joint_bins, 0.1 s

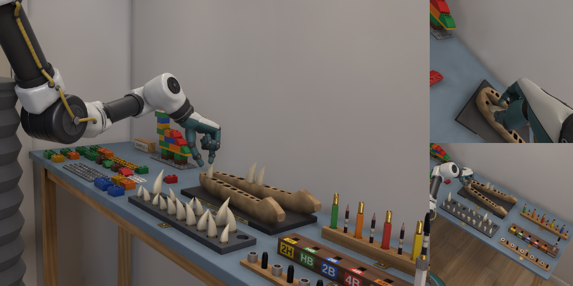R joints 23 -1 74 -29 -63 24, 570 -303 899, 0 -23 -97, 92 -38 9, 8, tips 15 31 123, 16 64 125, 6 44 66, -10 41 59, -22 40 53. Torso joints 448. Base. Camera -510 -860 1195, 88 43 -20, 45 -89 4

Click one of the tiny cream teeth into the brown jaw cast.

120 131 146 155 126 95 18 128 128 128 128 128 128 128 128 128 128 128 128 127 128 127 128 128 128 128
